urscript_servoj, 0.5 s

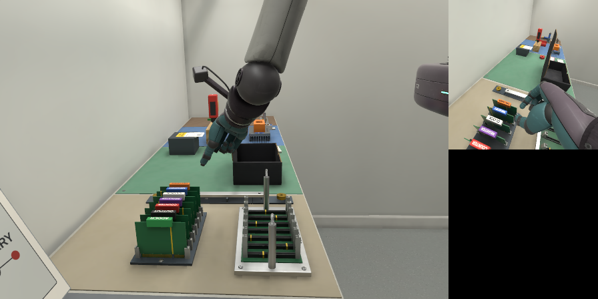R joints -12 54 -2 107 81 -38 18, 579 -29 171, 50 5 -87, 10 -100 0, 6, tips 15 31 124, 15 61 125, 6 44 75, -10 40 66, -21 39 60. Torso joints 905. Base. Camera 410 644 385, 18 -95 -27, -98 -17 -3
servoj([-0.2134, 0.9405, -0.0401, 1.8693, 1.4206, -0.6674, 0.3136])
rq_move(239)
set_thumb([0.015, 0.031, 0.124])
set_index([0.015, 0.061, 0.125])
set_middle([0.006, 0.044, 0.075])
set_ring([-0.010, 0.040, 0.066])
set_little([-0.021, 0.039, 0.060])
set_torso([0.905])
set_base([0.000, 0.000, 0.0000])

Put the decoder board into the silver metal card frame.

servoj([-0.1221, 1.1361, -0.0583, 1.5740, 1.4610, -0.6012, 0.1658])
set_thumb([0.015, 0.032, 0.124])
set_index([0.015, 0.062, 0.125])
set_middle([0.006, 0.043, 0.075])
